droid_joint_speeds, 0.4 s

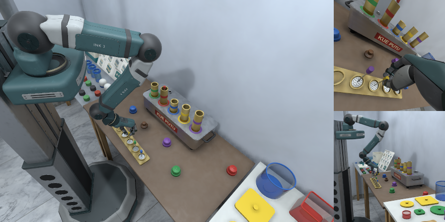R joints -4 95 129 -82 0, 283 31 99, 0 0 -100, 100 7 0, 4, tips 15 37 124, 24 57 126, 6 55 125. Torso joints 931. Camera 330 -589 900, 17 68 -72, 98 -18 6

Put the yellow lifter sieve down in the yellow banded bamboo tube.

[0.00, -0.25, 0.24, 0.01, 0.00, 1.00, 0.000, 0.000, 0.000, -0.002, -0.003, -0.003, 0.000, 0.000, 0.000, 0.000]
